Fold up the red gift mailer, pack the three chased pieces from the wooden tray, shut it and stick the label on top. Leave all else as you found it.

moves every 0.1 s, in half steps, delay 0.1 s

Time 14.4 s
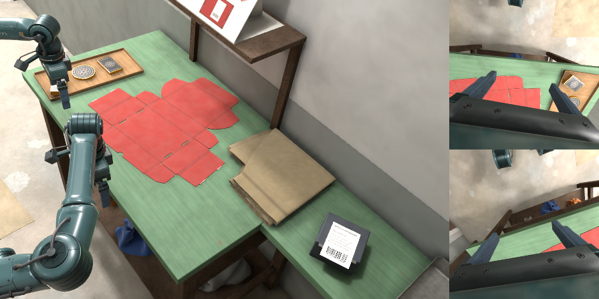C546 R441714413500600500446500584110e446670340 L397704489500600500446500584110e322660490

hold
B504500503
B514500509
B528501518
B541501527
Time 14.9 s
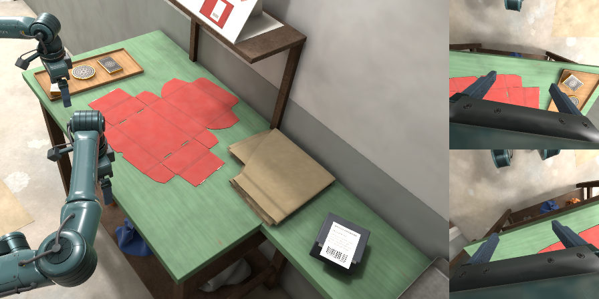C546 R444714419500600500444500583110e451670346 L398704493501600500444500583110e324660493

B552502534
B559502539
B563503542
B564503543
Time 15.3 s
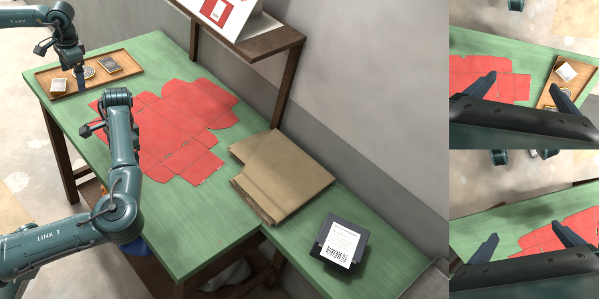C546 R458714449500600500434500575110e472670373 L403704517500600500434500575110e329660505

B562503541
B556502537
B546501531
B535501524
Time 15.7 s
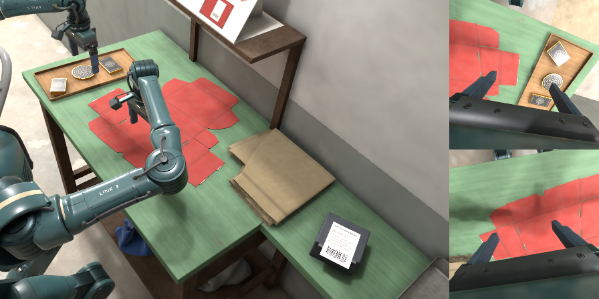C546 R466715473499600500428500569110e489670403 L405704536500600500427500569110e332660518

B522501515
hold
hold
hold
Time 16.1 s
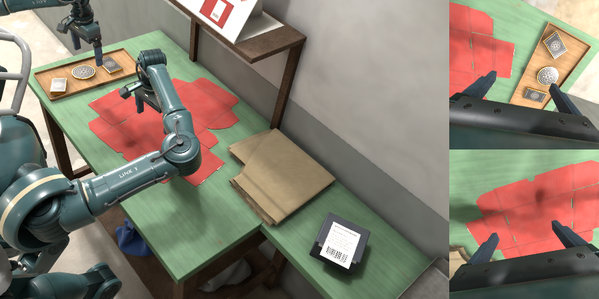C546 R467714480500600500426500567110e492670410 L405704541500600500426500567110e333660522

hold
hold
hold
R500502502 L501502496500496500480
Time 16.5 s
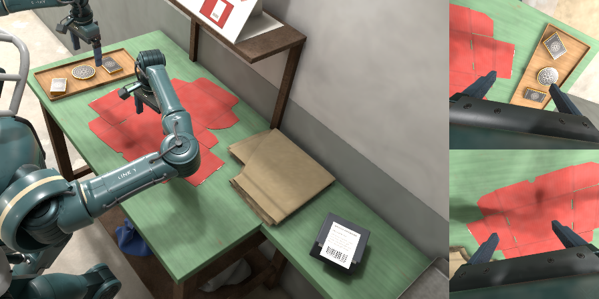C546 R467714479500600500426500567110e492670410 L405704540500600500426500567110e333660521

R506510509 L513518480500470498500
R511518516500498500500 L526534459501442496500
R516524522500496500500 L532542448501428496500
R516524524500496500500 L532542446501424496500
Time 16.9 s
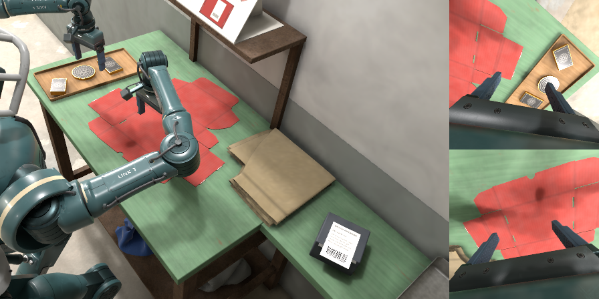C546 R469717482500600500425500566110e492672412 L409710533502600501407502538090e334661522

R514524522 L532544448501424496500e518494499
R514522522500498500500 L534544446501424494500e522492498
R516524522500496500500 L534542446501424494500e526492498
R514524522 L530542448501426496500
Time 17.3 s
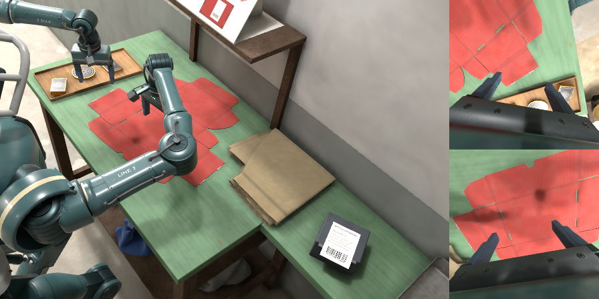C546 R472722487500600500423500564110e490675415 L416719522504600504401505484090e339660522

R511520518502498500500 L526534459501440496500
R508512513 L517524471501456496500
R505506507 L510512484500476498500
hold
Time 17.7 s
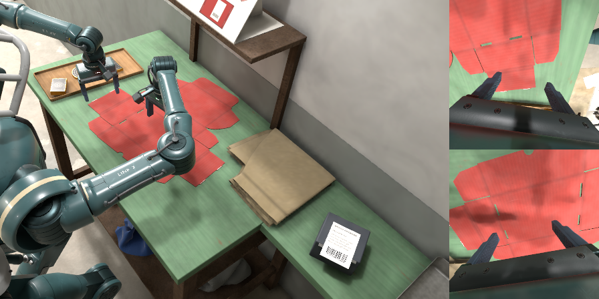C546 R474725490500600500423500564110e489676417 L420724515505600506412507453090e343659521

hold
hold
hold
R502536498 L502526498
R503570495 L505552493
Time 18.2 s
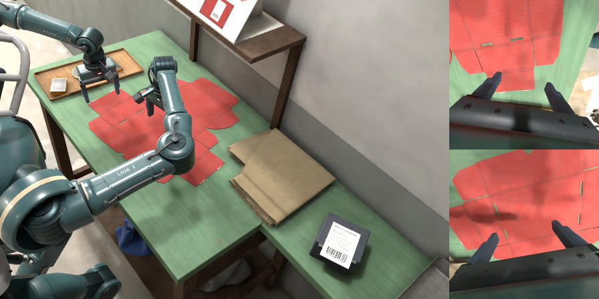C546 R474728490500600501423499564110e490678417 L420726515505600506412507452090e344660522

R503576495 L507564493
R500556498 L505560493
R498542500 L503550495
R500534500 L502536498e509510503
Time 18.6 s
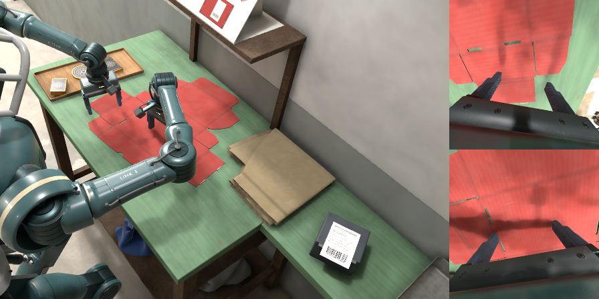C546 R475741489500600500423500564110e491684416 L422739514505600506412507452090e347665523

R500522500 L502516500e506498499
L502506500e502498500
hold
hold
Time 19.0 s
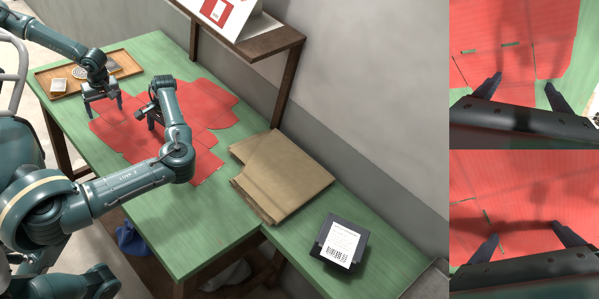C546 R475741489500600500423500564110e490684416 L421740514504600506412507453090e348665523

L507502495
L513500490
L514498490
L511498494
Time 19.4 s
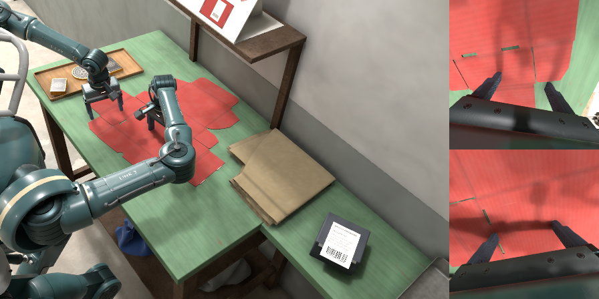C546 R475741489500600500423500564110e490684416 L423740512504600506412506453090e350665523

L509496494500500498500
L509494494
L509490494
L510486496
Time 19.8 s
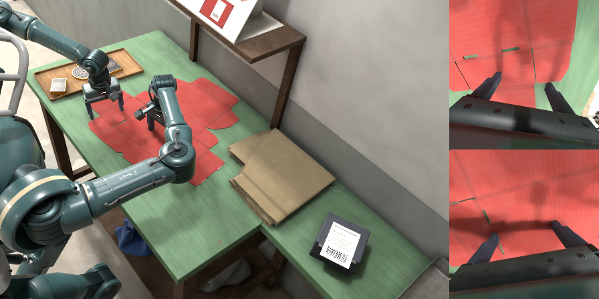C546 R475741489500600500423500564110e490684416 L423739512504600507412507454090e350665523

L511478494
L513474494
L515474491
L517476491
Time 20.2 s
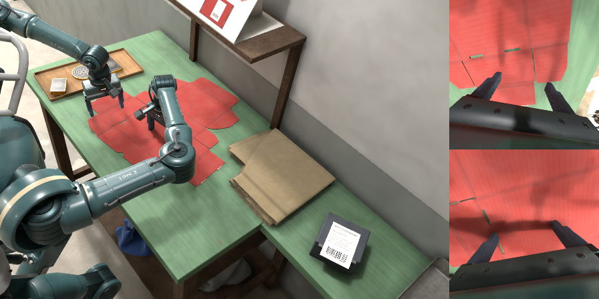C546 R475741489500600500423500563110e491684416 L424735511504600507412506454090e350663522

L518478489
L520480487
L522482486
L520486489
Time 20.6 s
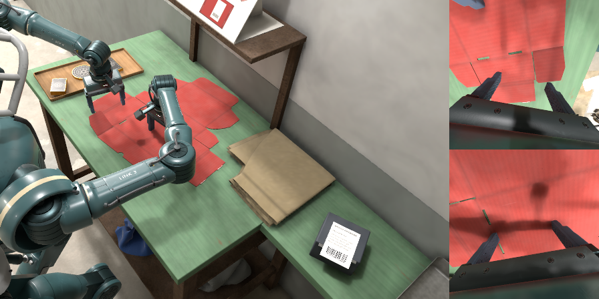C546 R475741489501600501423500563110e491684416 L426729509503600507411506454090e352661521

L502494502490498491500
L479504520486498490500
L470522527480500487500
L477540522476502488500
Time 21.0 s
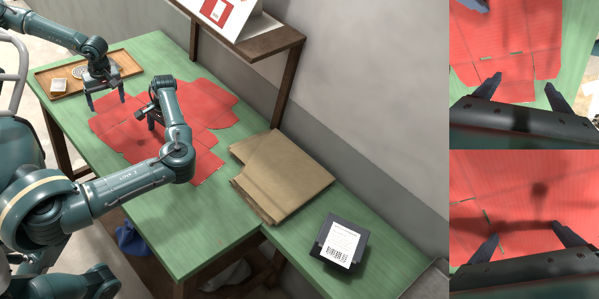C546 R475741489501600501423500563110e491684416 L424730511510599498412508453090e345664523

L486548514473502486500
L499544504475500486500
L515528491478502489500e495526505
L527508481480502491500e509514503
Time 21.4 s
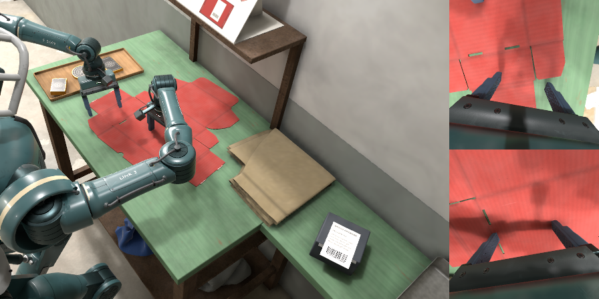C546 R475741489500600501423500563110e491684416 L423738512519596480412507453090e339673525

L533486476482502489500e508504501
L534470472480498489500e508504501
L542464469486486490500
L536472474493472495500
